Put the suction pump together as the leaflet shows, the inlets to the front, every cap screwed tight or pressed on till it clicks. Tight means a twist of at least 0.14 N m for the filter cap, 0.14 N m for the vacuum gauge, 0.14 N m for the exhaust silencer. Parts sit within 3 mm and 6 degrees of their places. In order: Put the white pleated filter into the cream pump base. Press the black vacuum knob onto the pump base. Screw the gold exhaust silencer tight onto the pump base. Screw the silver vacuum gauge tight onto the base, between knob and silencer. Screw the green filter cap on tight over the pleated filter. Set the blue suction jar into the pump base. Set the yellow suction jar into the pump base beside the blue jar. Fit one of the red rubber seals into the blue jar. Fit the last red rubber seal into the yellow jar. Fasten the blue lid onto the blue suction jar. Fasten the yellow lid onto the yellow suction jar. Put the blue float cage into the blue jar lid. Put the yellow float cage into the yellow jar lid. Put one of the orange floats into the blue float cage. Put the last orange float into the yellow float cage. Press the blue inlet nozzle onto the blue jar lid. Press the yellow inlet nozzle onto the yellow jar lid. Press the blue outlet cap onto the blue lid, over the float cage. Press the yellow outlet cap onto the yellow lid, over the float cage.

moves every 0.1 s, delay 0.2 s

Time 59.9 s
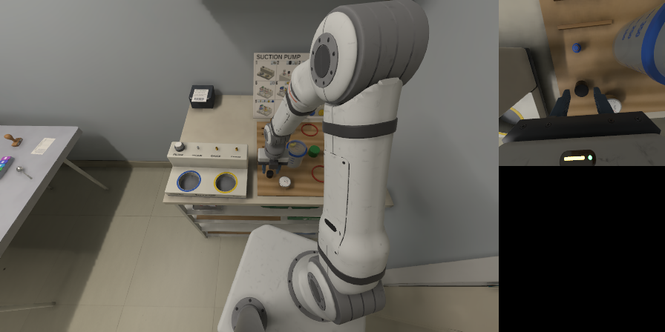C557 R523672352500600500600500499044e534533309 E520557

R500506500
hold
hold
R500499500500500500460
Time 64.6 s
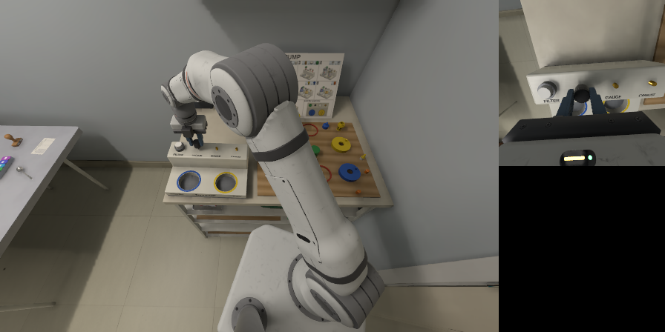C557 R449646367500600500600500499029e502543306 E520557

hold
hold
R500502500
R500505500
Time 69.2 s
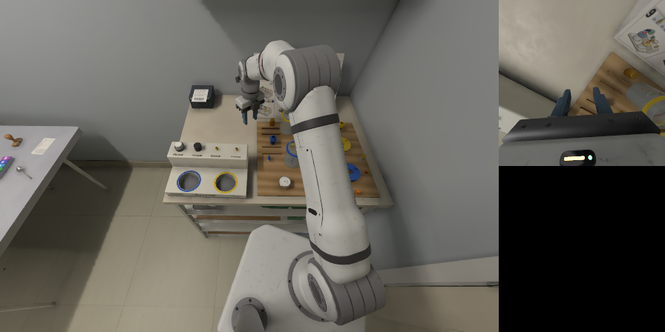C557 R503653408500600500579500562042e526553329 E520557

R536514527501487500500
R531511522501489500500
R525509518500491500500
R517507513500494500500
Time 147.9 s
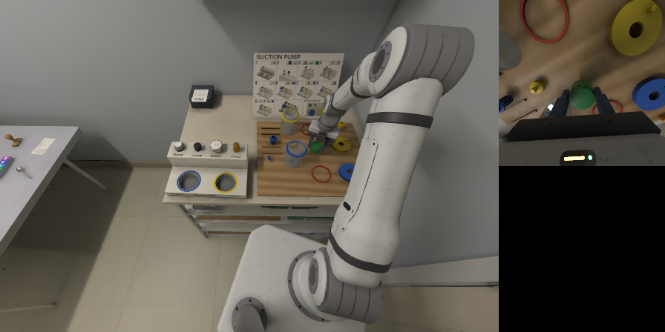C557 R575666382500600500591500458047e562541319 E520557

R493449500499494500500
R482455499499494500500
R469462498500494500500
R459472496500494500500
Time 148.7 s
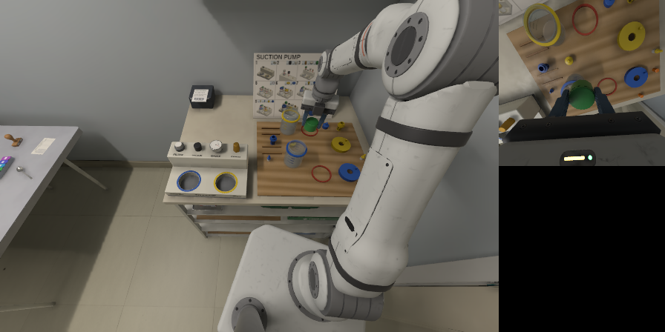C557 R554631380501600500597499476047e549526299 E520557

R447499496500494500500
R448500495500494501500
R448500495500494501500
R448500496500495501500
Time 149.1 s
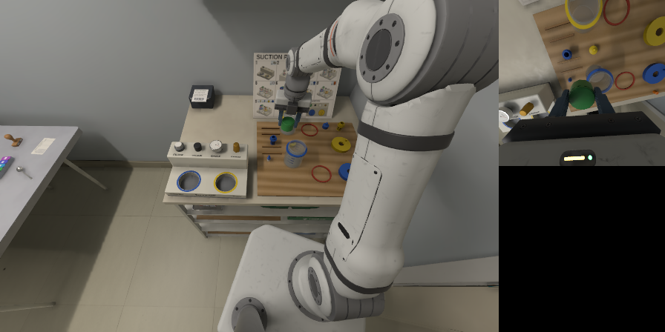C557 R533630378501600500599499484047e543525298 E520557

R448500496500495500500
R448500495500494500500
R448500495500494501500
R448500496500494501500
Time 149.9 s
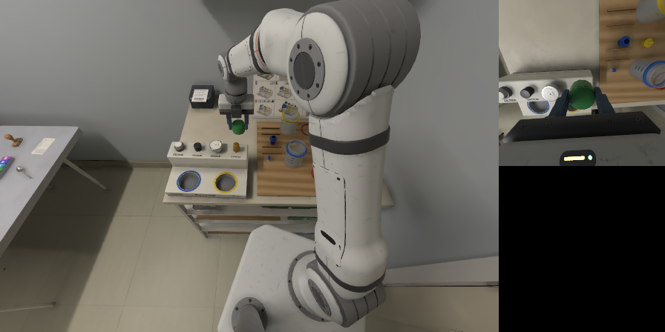C557 R485630373500600500600500502047e522531301 E520557

R448500496500494501500
R448500496500494501500
R448500496500494500500
R449500496500494500500
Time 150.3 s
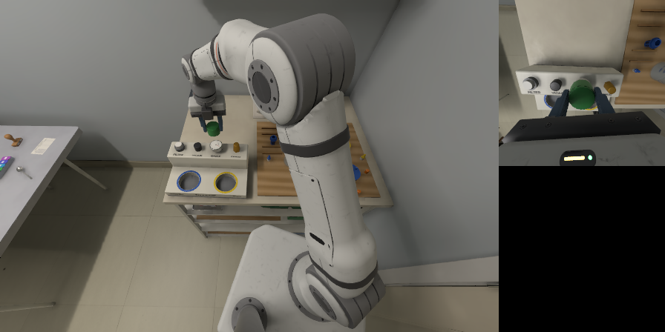C557 R464630372500600500599500510047e513535302 E520557

R452500496500495501500
R459500496500496501500
R466500497500496501500
R475500498501497501500
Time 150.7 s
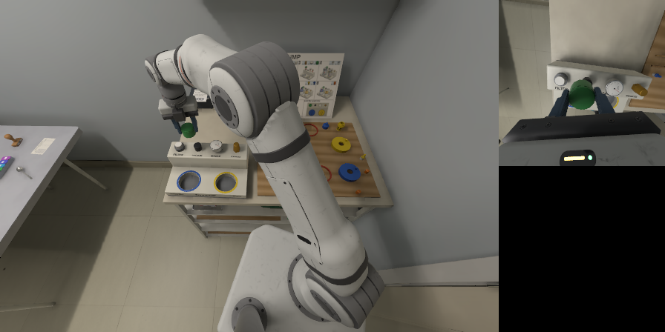C557 R442630369501600500598500519047e501543304 E520557

R484500499501498500500
R493500499500499500500
hold
hold
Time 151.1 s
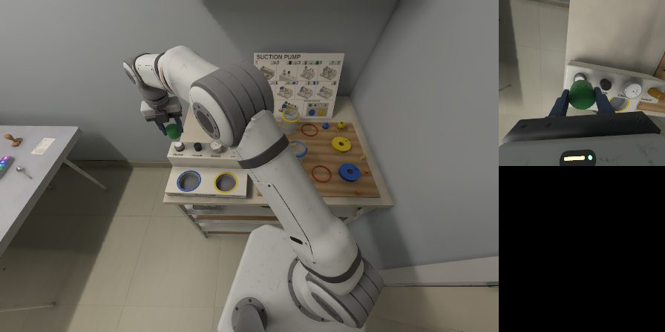C557 R431630368500600500597500523047e495548305 E520557

hold
hold
R500505500
R500511500
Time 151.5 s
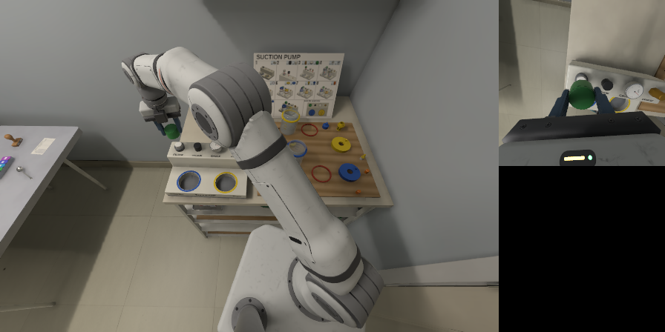C557 R430630368500600500597500524047e494549305 E520557

R500518500
R500521500
R500521500
R499520500
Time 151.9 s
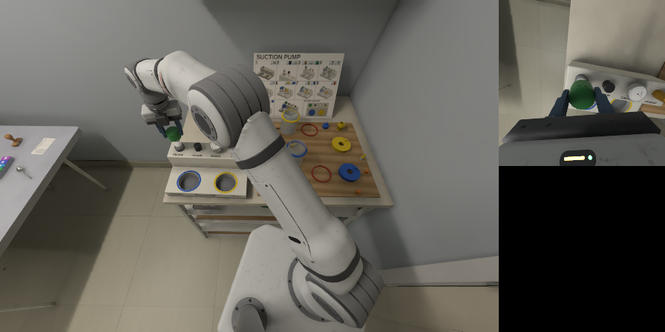C557 R430636368500600500597500524047e493551306 E520557

R500518499
R500515499
R500511500
R500508500
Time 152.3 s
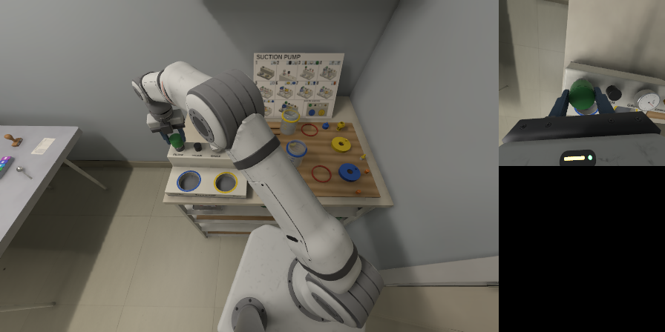C557 R430644368500600500597500524047e492553308 E520557

R500505500
hold
hold
R501499500
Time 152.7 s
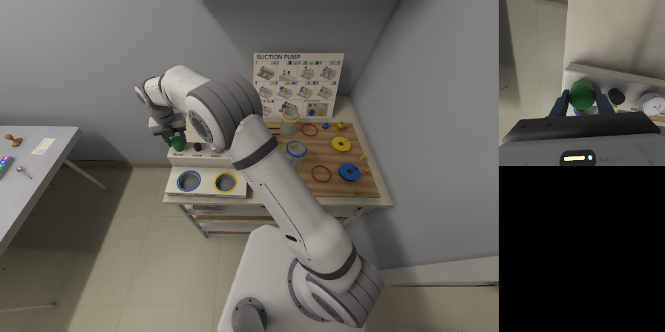C557 R430647368500600500597500524047e491554308 E520557

R501496500
R501495499
hold
hold
hold
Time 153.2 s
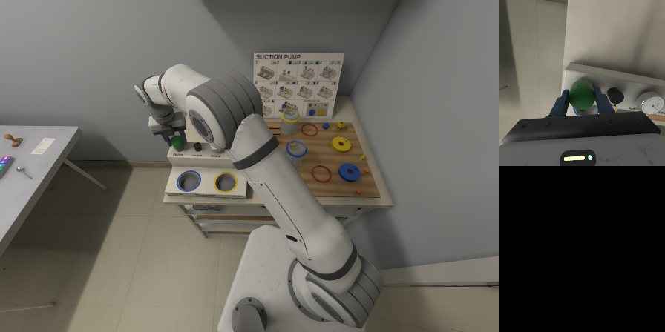C557 R430645368500600500597500524047e492553308 E520557

R500502500
R500504500
R500505500
R500504500
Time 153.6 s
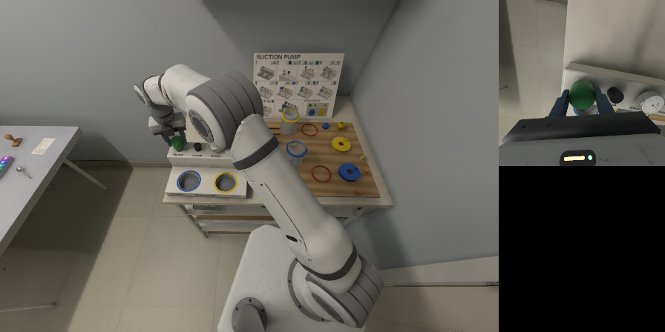C557 R430646368500600500597500524047e492553308 E520557

R501504500
hold
hold
R500499500
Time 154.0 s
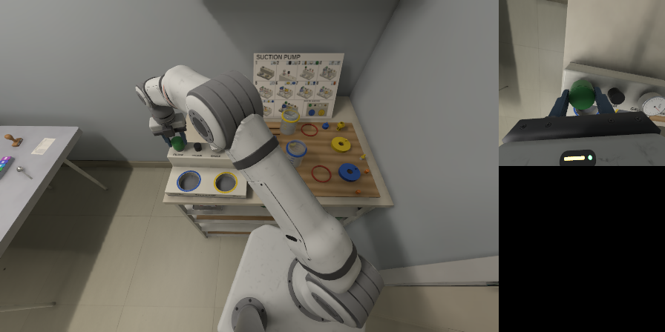C557 R430647368499600500597501524047e492553308 E520557

R500496500
R500495499
hold
hold
R499500500
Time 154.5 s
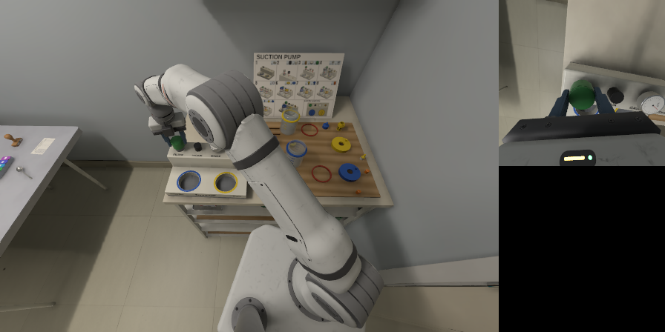C557 R430645368500600500597500524047e492553308 E520557

hold
hold
R500502500
R501504500
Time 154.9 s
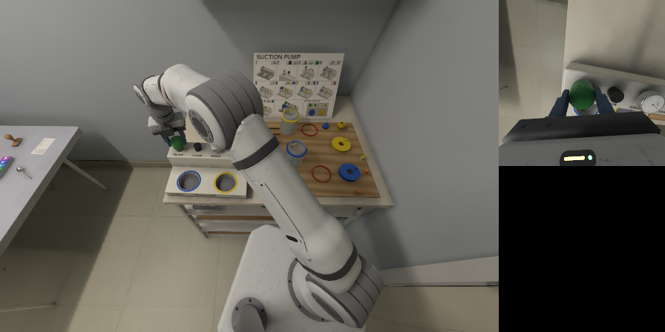C557 R430645368500600500597500524047e492553308 E520557

R501505500
R500504500
hold
R500501500
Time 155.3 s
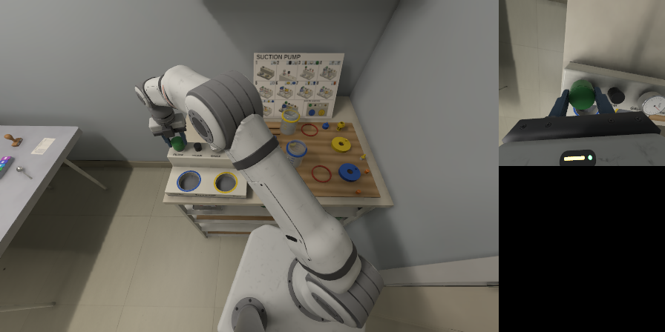C557 R430647368500600500597500524047e492553308 E520557

hold
R500500500
hold
R500501500
R500503500
R500504500
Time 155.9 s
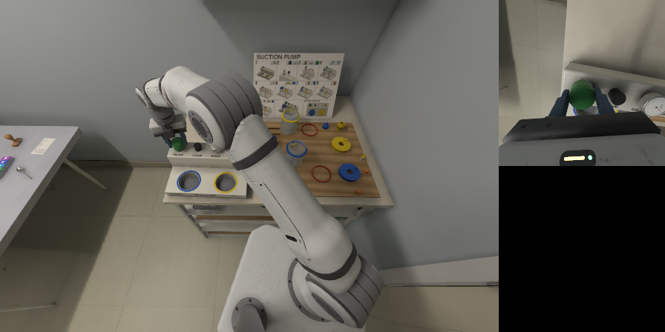C557 R430648368500600500597500524047e491554308 E520557

R500504500500504500500
R500502500500523500500
R500502500500543500500
R501502500500552499500
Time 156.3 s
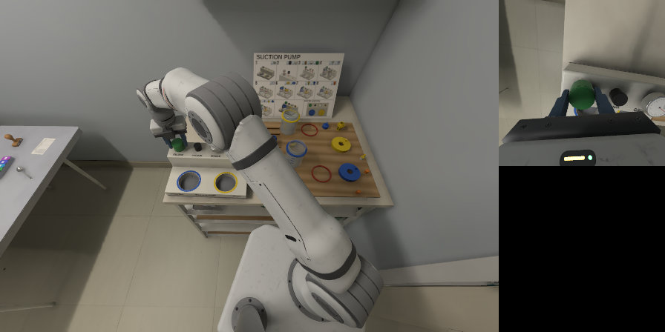C557 R430649368500600500599500517047e491554308 E520557

R501502500500554499500
R501502500501555499500
R501502500501555499500
R501502499500555499500
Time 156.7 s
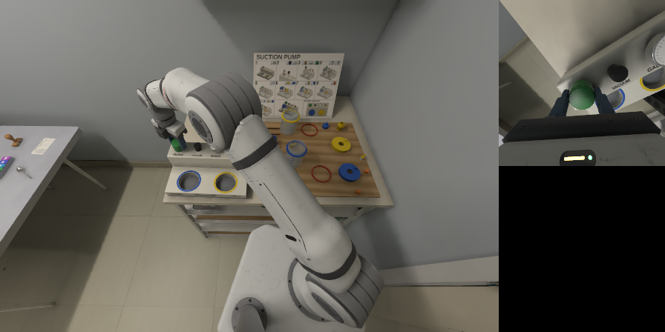C557 R430649368499600500582500443047e491554308 E520557

R501502499500555499500
R501502499500554499500
R501502499500553499500
R501502499500546499500
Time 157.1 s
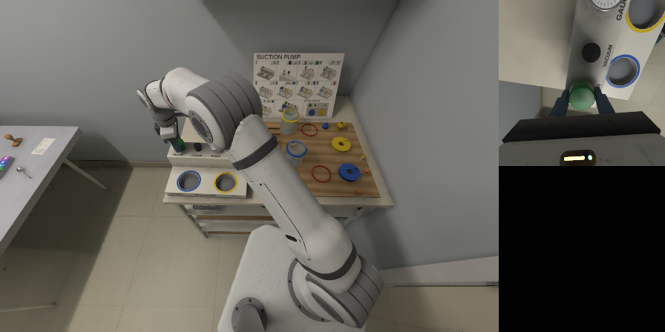C557 R430649368499600500505500400047e491554308 E520557

R501502499500536499500
R501502499500521499500
hold
hold
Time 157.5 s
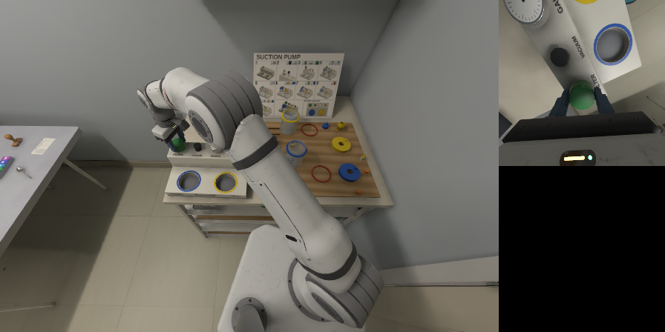C557 R430649368499600500455500411047e491554308 E520557

hold
R500500500500500500500
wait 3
R500500500500500500514
R500500500500500500509
hold
hold
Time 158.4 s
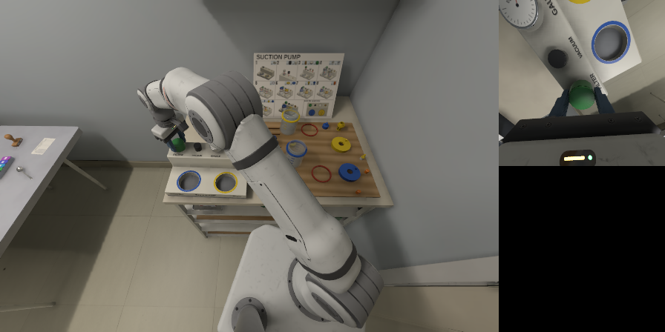C557 R430649368499600500453500412047e491554308 E520557

R500500500500492499500
R501501499499471499500
R501501499499453500500
R501500500500447500500
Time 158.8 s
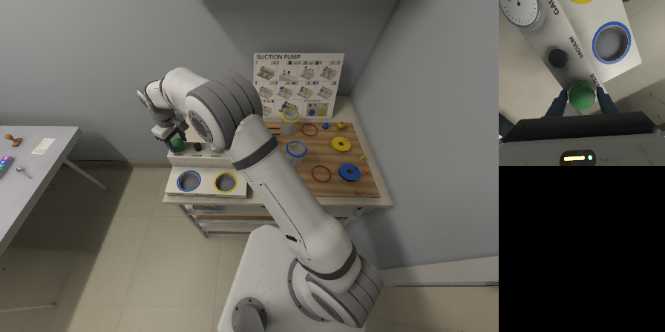C557 R430649368499600500457500410056e491554308 E520557

R500499500500446500500
R499500500500446500500
R500500500499446500500
R500499500499446500500
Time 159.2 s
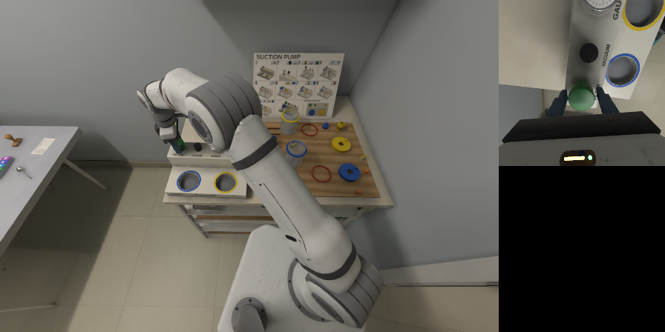C557 R430649368500600500530500405056e491554308 E520557

R500499500499446501500
R500499500500446501500
R500499500500446500500
R500500499500446500500
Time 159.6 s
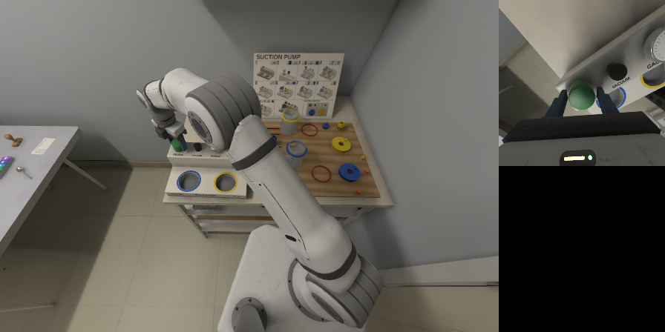C557 R430649368500600500594500467056e491554308 E520557

R500501500499446500500
R500500500499446500500
R500500500500446500500
R500499500500446501500
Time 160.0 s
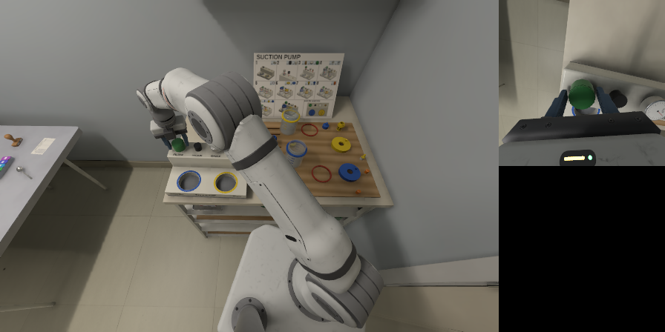C557 R430649368500600500593500537056e491554308 E520557

R500499500499447500500
R500500500500447500500
R500500500500446501500
R500499500500446500500
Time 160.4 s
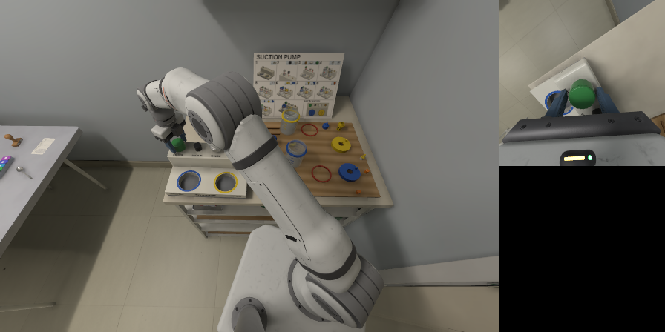C557 R430649368500600500528500596056e491554308 E520557

R501500500500446500500
R500501500499446500500
R500500500499446500500
R500500500500446501500
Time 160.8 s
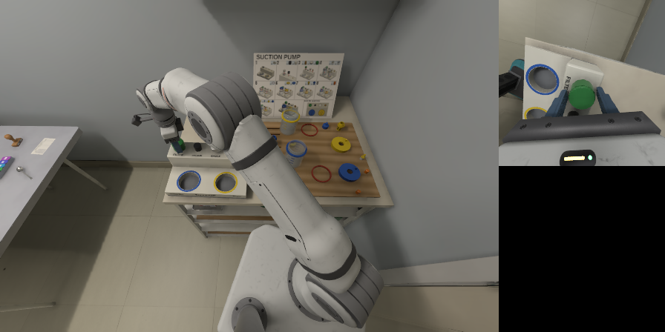C557 R430649368500600500457500590056e491554308 E520557

R500499500500446501500
R500499500500446500500
R500500500500446500500
R500500499499446500500
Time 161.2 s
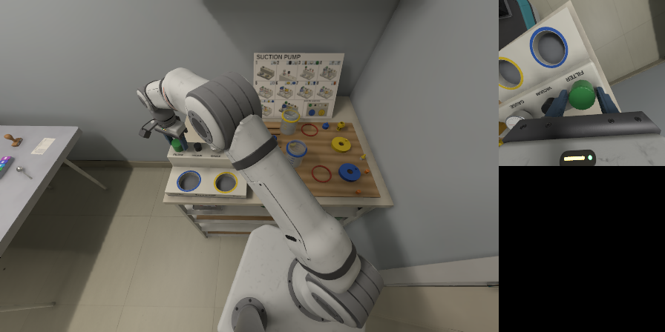C557 R430649368500600500402500521056e491554308 E520557

R500499500499455500500
R500500500500476501500
R500500500500493501500
hold
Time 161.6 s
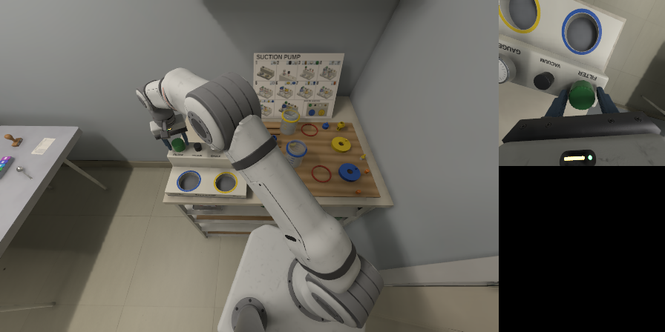C557 R430649368501600500410500456056e491554308 E520557

R500500500500500500485
hold
hold
hold
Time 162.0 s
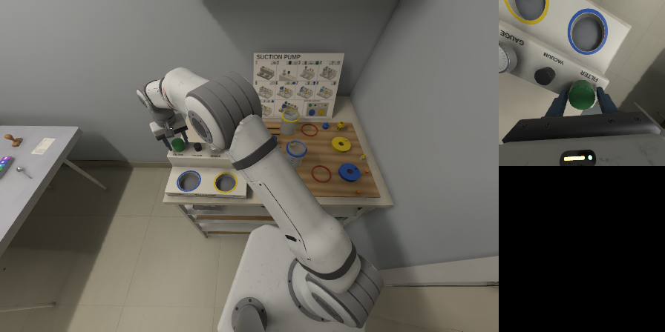C557 R430649368500600500413500450050e491554308 E520557

R500500500500509500500
R500500500500530500493
R500500500500547499504
R500500500501553499500
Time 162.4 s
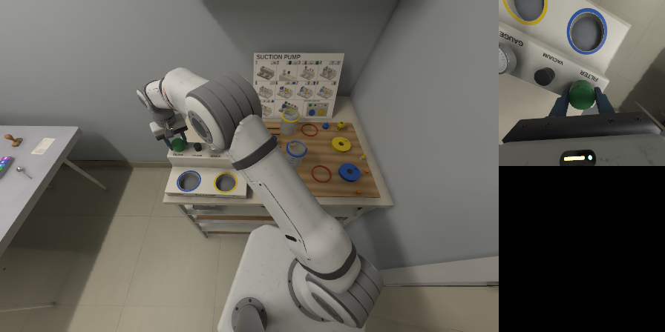C557 R430649368500600500411500455047e491554308 E520557

R500500500501554499500
R501500500500554499500
R501500500500554499500
R501500500500554499500
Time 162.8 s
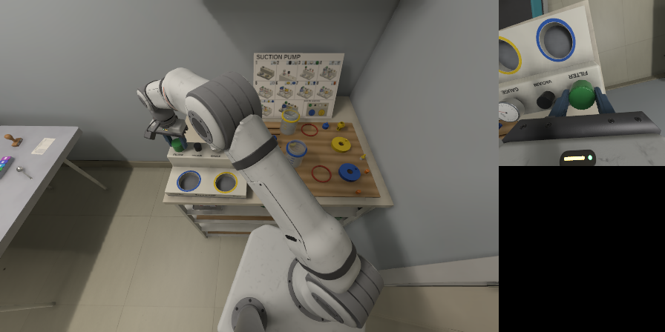C557 R430649368499600500404499528047e491554308 E520557

R501500500500554499500
R501500500500554499500
R501500499500554499500
R501500499500554499500
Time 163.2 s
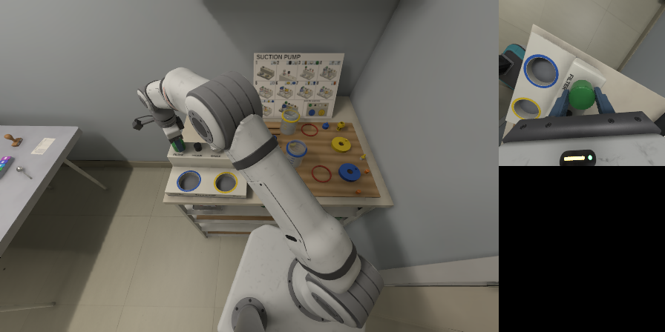C557 R430649368499600500455499589047e491554308 E520557

R501500499499554499500
R501500499499554499500
R501500499500555499500
R501500499500555499500
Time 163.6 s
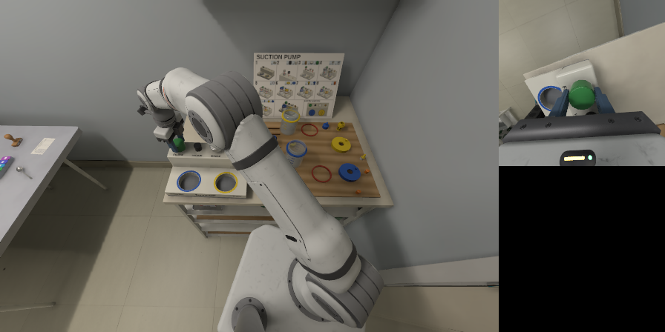C557 R430649368499600501535500594047e491554308 E520557

R501500499499554499500
R501500499500554499500
R501500499500554499500
R501500499500554499500
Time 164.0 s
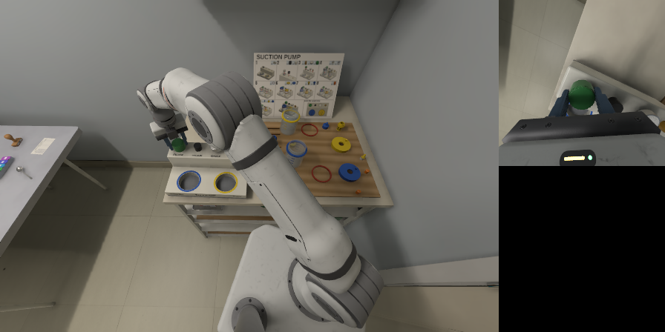C557 R430649368500600500596500529047e491554308 E520557

R500500499500554499500
R500500499500554499500
R500500499500554499500
R500500499500554499500
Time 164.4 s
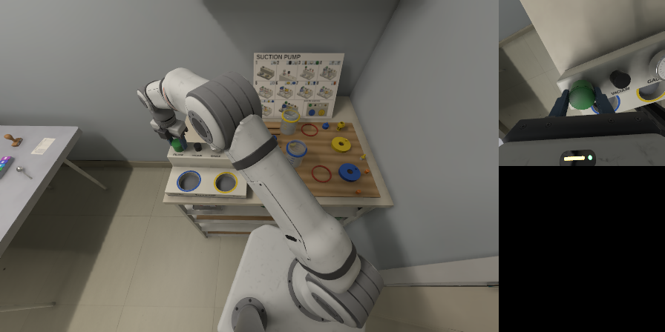C557 R430649368499600500586501450047e491554308 E520557

R500500499500554499500
R500500499500554499500
R500500499500554499500
R500500499500553499500
